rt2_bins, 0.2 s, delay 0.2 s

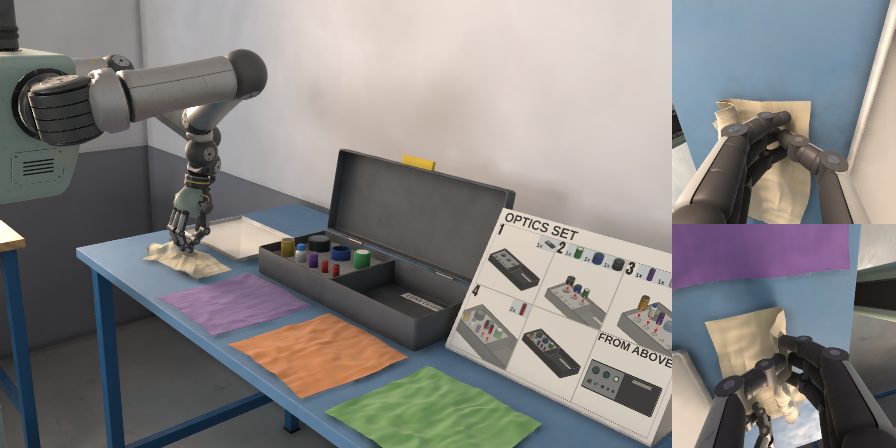R 428 -27 77, -19 3 -98, -97 11 19, 0, tips 0 -6 143, 23 3 144, 0 11 147, -23 4 144. L 505 127 15, -34 4 -94, 93 -11 -34, 0, tips 0 2 142, 23 -2 144, 0 -10 148, -23 -1 145. Base. Camera -426 -1441 647, 66 69 -30, 73 -69 2

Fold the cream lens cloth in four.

0 112 128 125 127 116 128 255 128 128 128 128 128 128 128 128 128 128 128 128 128 128 128 128 128 128 255 128 128 128 128 128 128 128 128 128 128 128 128 128 128 128
